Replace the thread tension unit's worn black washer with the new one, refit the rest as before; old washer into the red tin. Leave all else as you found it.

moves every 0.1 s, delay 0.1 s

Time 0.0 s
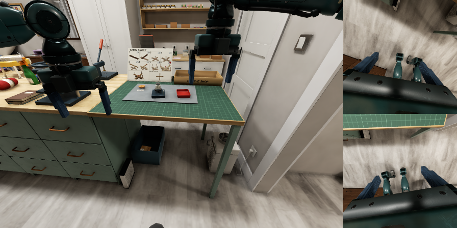C532 R531532355501600500599499511110e580491299 L439549332499600500600501510110e390507278

hold
B503500499
B509500497
B518500495
B528500493
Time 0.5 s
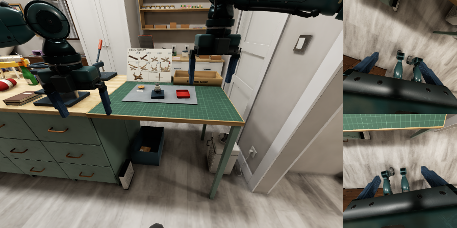C532 R531532355501600500599499511110e580491300 L439548332499600500600501510110e390507278

B537500490
B545500488
B551500486
B557500484
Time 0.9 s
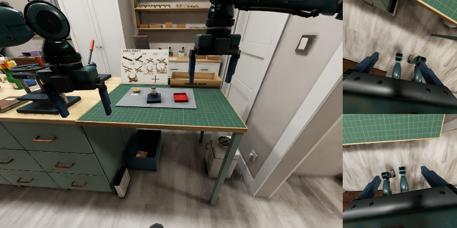C532 R531532355501600500599499511110e580491297 L439548332499600500600501510110e390507274

B561500483
B565499482
B567499481
B567499481
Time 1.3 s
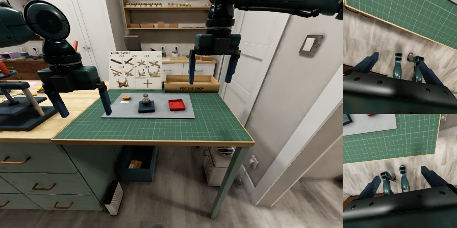C532 R531532355501600500599499511110e580491300 L439548332499600500600501510110e390507278

B568500481
B566500482
B563500483
B558499484
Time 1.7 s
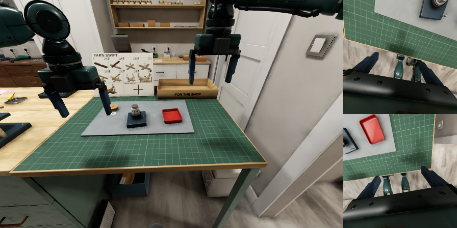C533 R531532355501600499599499511110e580491296 L439549332499600500600501510110e390507273

B554499485
B547500487
B541500488
B532500491
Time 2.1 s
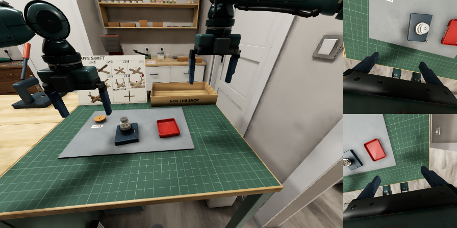C533 R531532355501600499599499511110e580491297 L439549332499600500600501510110e390507275

B523500494
B514500496
hold
hold
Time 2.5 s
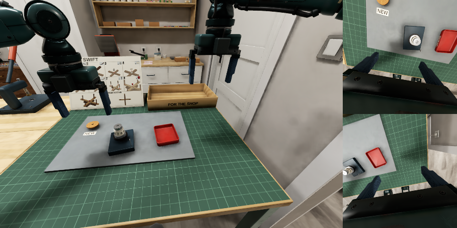C533 R531532355501600499599499511110e580491299 L439549332499600500600501510110e390507277

hold
hold
hold
hold
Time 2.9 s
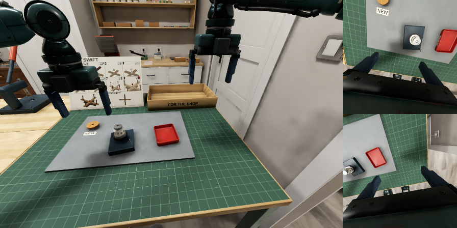C532 R531532355501600500599499511110e580491299 L439549332499600500600501510110e390507277

hold
R506500501 L501501501500505500466
R514500502 L502502502500511500500
R526500503 L504503503500521500500
R537500505 L505505505500531500500
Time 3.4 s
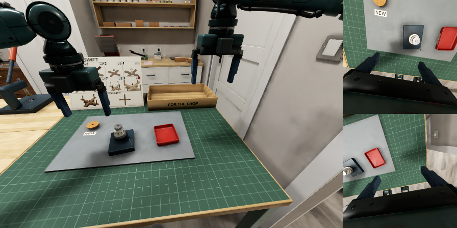C532 R534532355501600500599499511110e582492299 L440549332499600500600501502099e390507278

R546500506e525506491 L507507506500538500500e504506508
R550500507e525506490 L508507507500543500500e506505508
R547500506501500500500e522507491 L508507507501544500500e505507509
R542501506e518507493 L507507507501545500500e504509510
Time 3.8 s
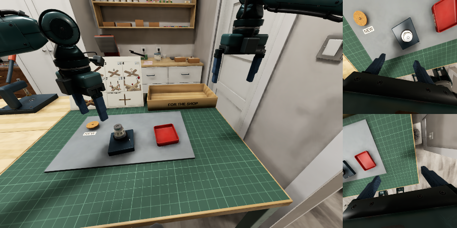C532 R553532357500600500599500511110e592494296 L442551335500600500586500449076e391510282

R530500504 L508507507500545500500e505508510
R518500502 L508508507500545500500e506507510
R508500501 L507508507500545500500e505508509
L507507507500546500500e506508509
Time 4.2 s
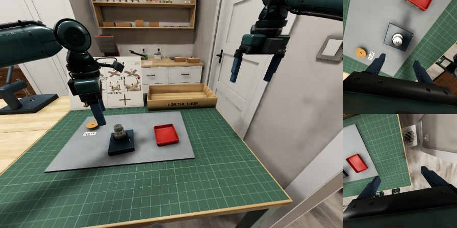C532 R567532359500600500599500511110e598497293 L446555338500600500534500406076e393514286

L508507507500545500500e506507508
L507507507500544500500e506507508
R500499500 L507506507501540500500e505507507
L506506505500534500500e504507506
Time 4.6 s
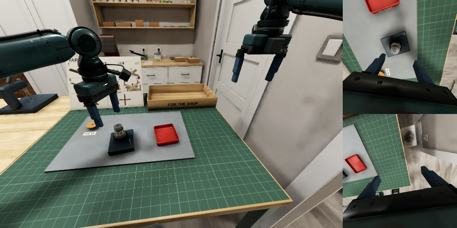C532 R568532359500600500599500511110e598497293 L449557341500600500475500403076e396517290

L504504503500525500500e503504504
L502503502500516500500
L501501501500507500500
hold
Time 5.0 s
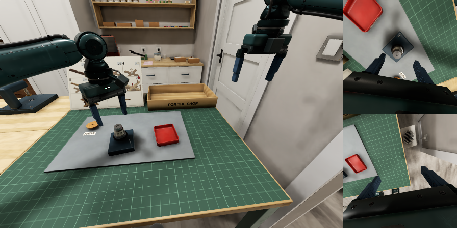C532 R568532359500600500599500511110e598497293 L451560343500600500433500426076e398519292

L500500500
hold
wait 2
L500506502500500500462
L500512504
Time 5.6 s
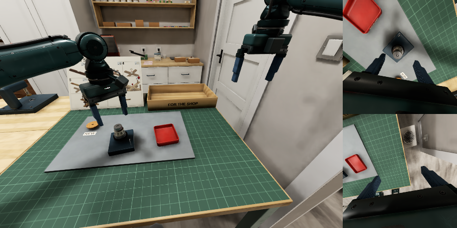C532 R568532359500600500599500511110e598497293 L451560343500600500432500427076e398519292

L500520505
L501524504
L501520502
L500514501
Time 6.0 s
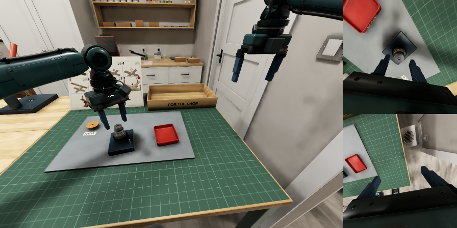C532 R568532359500600500599500511110e598497293 L451568345500600500431500427048e398523293

hold
L500502500
hold
L500500500500500500479
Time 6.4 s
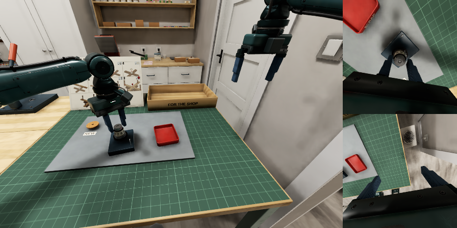C532 R568532359500600500599500511110e598497293 L451571345500600500431500427038e397525294

hold
hold
hold
hold
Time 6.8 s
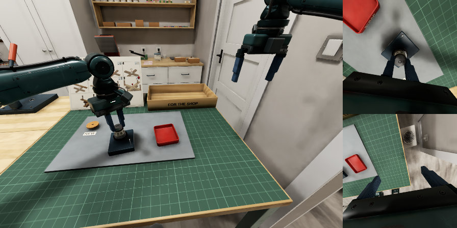C532 R568532359500600500599500511110e598497293 L452571345500600500431500427026e397525294

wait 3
L500500500500479500500e500494498
L500500500500457500500
L500500500500450500500
L500499500500450500500
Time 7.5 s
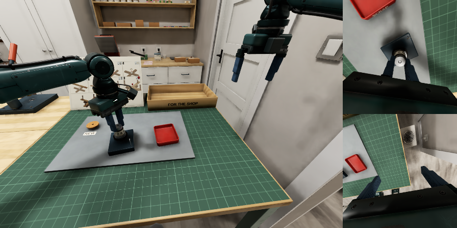C532 R568532359500600500599500511110e598497293 L451571345500600500467500406026e397523293

L500499500500450500500e501494499
L500499500500449500500
L500499501500449500500e501492498
L500499501500450500500
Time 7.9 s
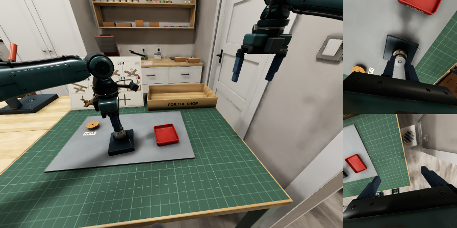C532 R568532359500600500599500511110e598497293 L451571345500600500542500409026e398521293

L500499501500450500500
L500499501500450500500e501494498
L500499501500449500500
L500499501500449500500e501493498
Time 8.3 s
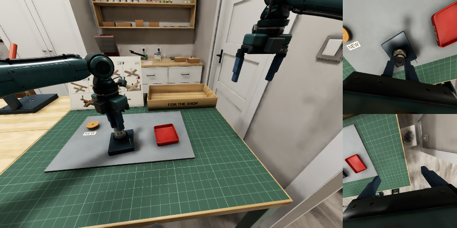C532 R568532359500600500599500511110e598497293 L452571345500600500593500463026e398518292

L499499502500449500500
L499498501500449500500e501493498
L499498501500450500500
L499498501500450500500e502491497
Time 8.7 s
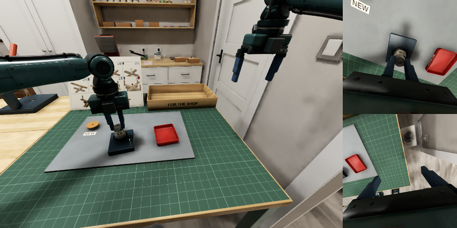C532 R568532359500600500599500511110e598497293 L452571345500600500592500538025e399516292

L499498501500449500500
L499498501500450500500
L499498501500449500500e503490498
L499498501500450500500
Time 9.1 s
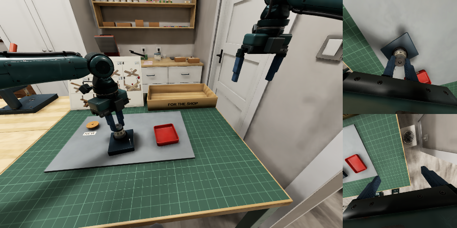C532 R568532359500600500599500511110e598497293 L452571345500600500540500592025e399513291

L499498501500450500500
L499498501500453500500e504491498
L499498501500470500500
hold
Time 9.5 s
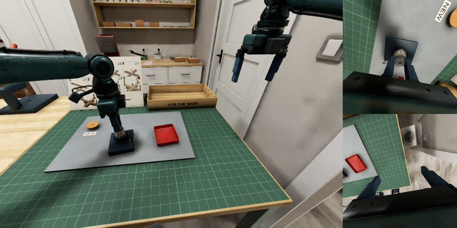C532 R568532359500600500599500511110e598497293 L452572345500600500471500596025e401509290

hold
hold
L500500500500500500500
hold
hold
hold
L500500500500500500510
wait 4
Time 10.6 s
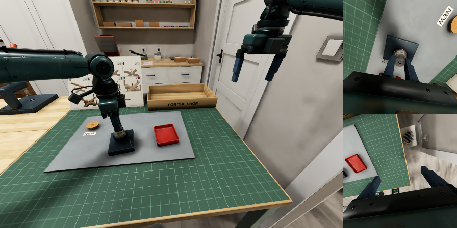C532 R568532359500600500599500511110e598497293 L452572345500600500467500594025e401509290

hold
L500500500500509500500
L500499500500530500500
L499498500500548500500
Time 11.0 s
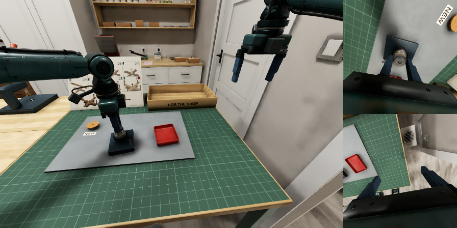C532 R568532359500600500599500511110e598497293 L452572345500600500469500595035e401509290

L499499500500554500500e498507502
L500500500500555501500
L501500500500555500500
L500500500500555500500e497508502
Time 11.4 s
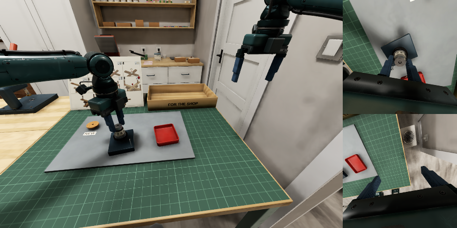C532 R568532359500600500599500511110e598497293 L452571345500600500547500588035e400512291

L499501500500555500500
L500500500501555500500e498506501
L500501500500555500500
L500500500500555500500
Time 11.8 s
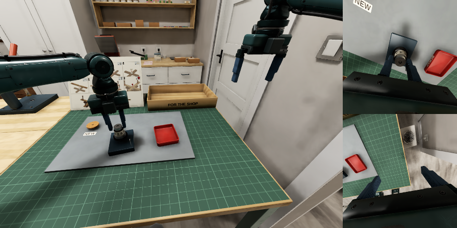C532 R568532359500600500599500511110e598497293 L451571345500600500597500524035e398516292

L500500500500555500500e498506501
L500500500500555500500
L500500500501555500500
L499501500500555500500e499505501
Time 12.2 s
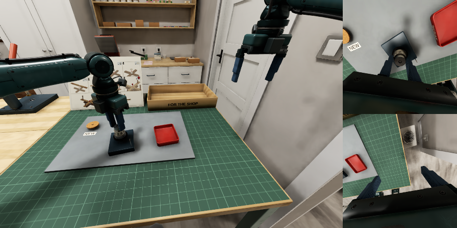C532 R568532359500600500599500511110e598497293 L452571345500600500583500444035e398519292

L500501500500554500500
L501500500501555500500
L500500500501555500500e499505501
L500500500500555500500
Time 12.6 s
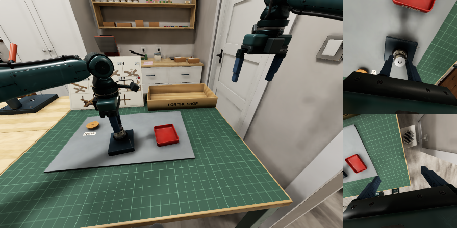C532 R568532359500600500599500511110e598497293 L452571345500600500513500401035e397522293

L500501500500555500500e500503501
L500501500500555500500
L500499500501555500500
L500500500501555500500
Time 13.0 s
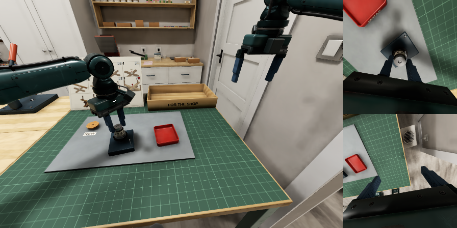C532 R568532359500600500599500511110e598497293 L451571345500600500435500424035e397524293

L500500500500555500500e500502500
L500500500500554500500
L500500500500554500500
L500501499500546500500
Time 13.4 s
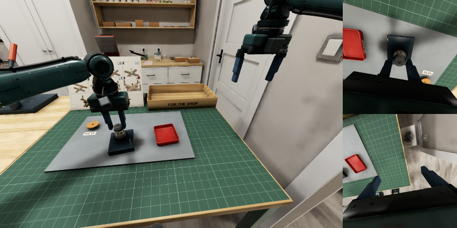C532 R568532359500600500599500511110e598497293 L452571345500600500400500497035e397526294

L500501500500526500500
hold
hold
L500500500500500500482
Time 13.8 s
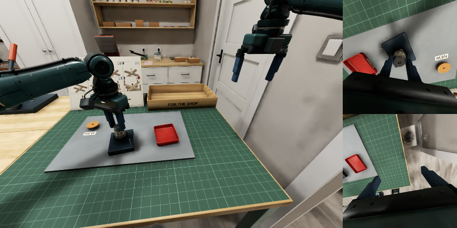C532 R568532359500600500599500511110e598497293 L451571345500600500408500540035e397528294

hold
hold
hold
L499500500500491500500e499495498
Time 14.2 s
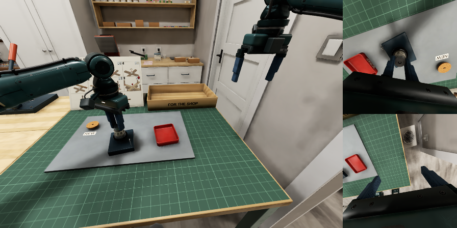C532 R568532359500600500599500511110e598497293 L452571345500600500408500540025e397528294

L499500500500469500500
L499499500500451500500
L499499500500446500500e500495499
L499499500500445500490
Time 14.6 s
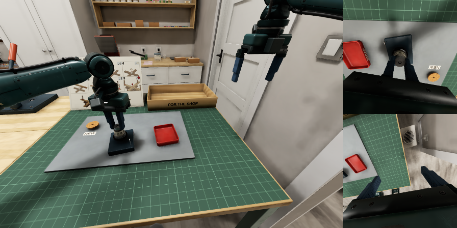C532 R568532359500600500599500511110e598497293 L452571345500600500400500500025e397527294

L499499500500444500500
L499499500500444500500e501493499
L499499500500444500500
L499499500499444500500
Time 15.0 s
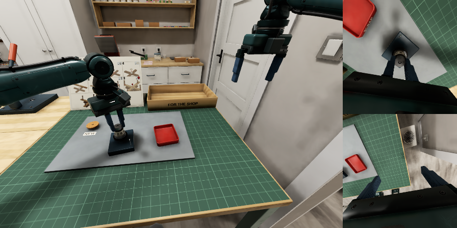C532 R568532359500600500599500511110e598497293 L452571345500600500433500426025e397524293

L499499500499444500500e501493499
L499499500499444500500
L499499500499445500500
L499499500499445500500e501493498
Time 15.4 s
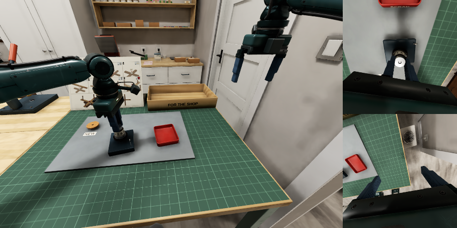C532 R568532359500600500599500511110e598497293 L452572345500600500511500401025e397522293

L499498500499444500500
L499498500499444500500
L499498500499445500500e502491498
L499498500499445500500
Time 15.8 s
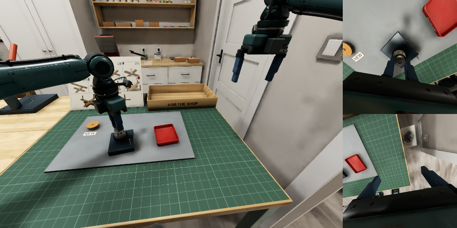C532 R568532359500600500599500511110e598497293 L452571345500600501581500441025e398520292

L499498500499444500500
L499498500500444500500e502492498
L499498500500445500500
L499498500500445499500e501491497
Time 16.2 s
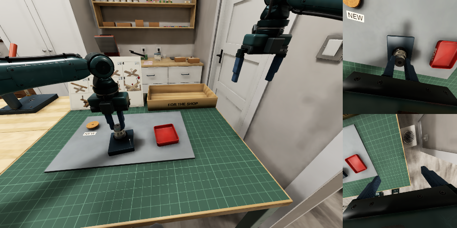C532 R568532359500600500599500511110e598497293 L452571345500600500598500521025e399516292

L500498500500445499500
L500498500500445500500
L500497500500445500500e503490497
L500497500500446500500
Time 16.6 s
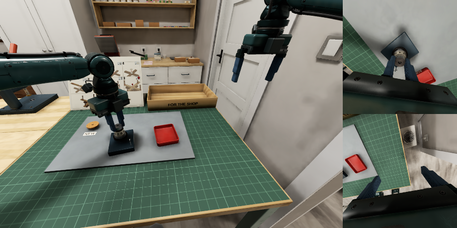C532 R568532359500600500599500511110e598497293 L452571345500600500549500587025e399513291

R500500500 L500497500500445500500e504489497
L500497500500454499500
L500497500500475500500
hold
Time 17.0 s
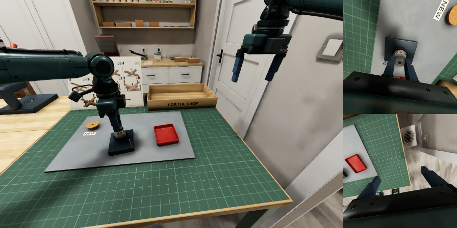C532 R568532359500600500599500511110e598497293 L451571345500600500474500596025e401509290

hold
L500500500
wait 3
L500500500500500500510
hold
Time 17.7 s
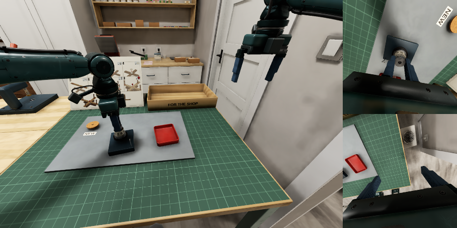C532 R568532359500600500599500511110e598497293 L452571345500600500467500595025e401509290

hold
hold
hold
L500499500500515500500
L500498500500537500500
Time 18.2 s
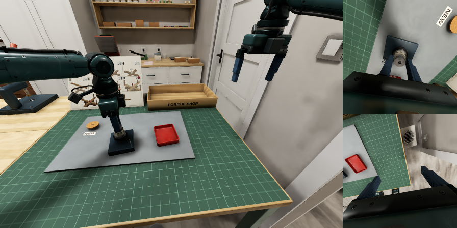C532 R568532359500600500599500511110e598497293 L451571345500600500467500595035e401509290

L500499500500551500500e497508502
L499500500500555500500
L500500500500555500500
L500500500500554500500e498507502
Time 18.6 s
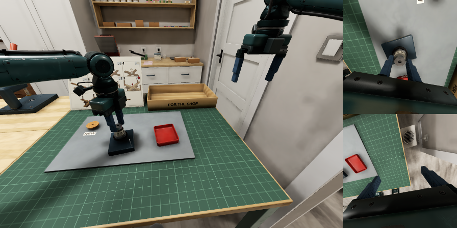C532 R568532359500600500599500511110e598497293 L452571345500600500535500594035e400513291

L500500500500554500500
L500500500500555500500e498506501
L500501500500555500500
L500500500501555500500
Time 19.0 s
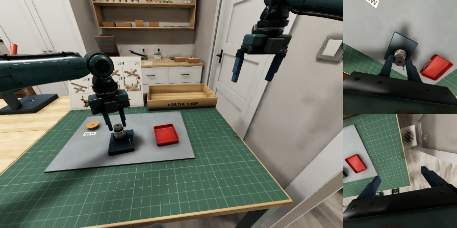C532 R568532359500600500599500511110e598497293 L452571345500600500593500538035e399516292

L499500500501554500500e498506501
L500501500500555500500
L500500500500555500500e500505502
L500501500500556500500
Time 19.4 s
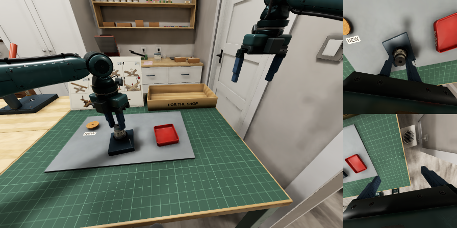C532 R568532359500600500599500511110e598497293 L452571345500600500590500457035e398519292

L500500500500555500500
L500500500501555500500e500503501
L500500500501555500500
L500500499500555500500
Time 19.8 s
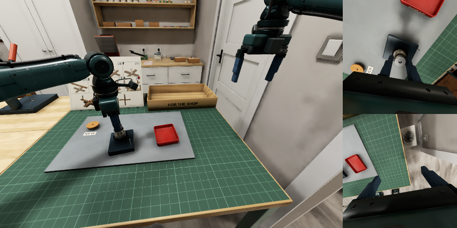C532 R568532359500600500599500511110e598497293 L452571345500600500527500404035e397522293

L500501500500555500500
L500501500501555500500e500503501
L500500500501554500500
L500500500500555500500
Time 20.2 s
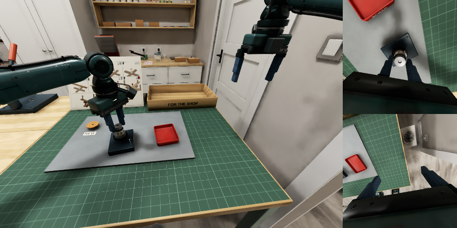C532 R568532359500600500599500511110e598497293 L452571345500600500447500415035e397524293

L500500500500555500500e500504501
L500500500501554500500
L500500500501554500500
L500500500500555500500e500503501
